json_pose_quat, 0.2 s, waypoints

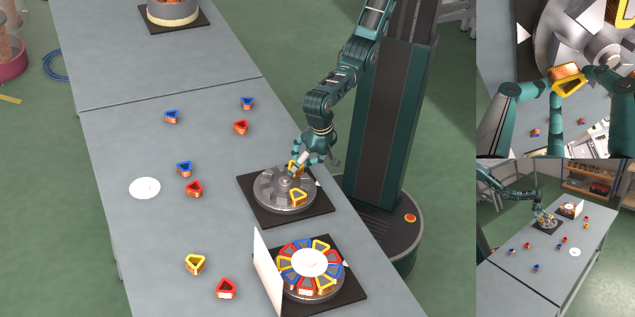R 549 -76 65, 10 -41 -91, 48 -78 41, 36, tips 0 -14 152, 43 25 154, -13 7 153. Base. Camera 1854 440 1296, -66 -36 -66, -49 87 0
{"arm": {"position": [0.549, -0.076, 0.065], "rotation": [0.218, 0.943, 0.253, -0.007], "gripper": 0.036, "thumb": [0.000, -0.014, 0.152], "index": [0.043, 0.025, 0.154], "middle": [-0.013, 0.007, 0.153]}, "base": [0.000, 0.000, 0.000]}

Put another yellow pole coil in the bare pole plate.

{"arm": {"position": [0.549, -0.075, 0.056], "rotation": [0.217, 0.943, 0.253, -0.006], "gripper": 0.021, "thumb": [0.000, -0.011, 0.150], "index": [0.026, 0.016, 0.151], "middle": [-0.009, 0.005, 0.151]}}
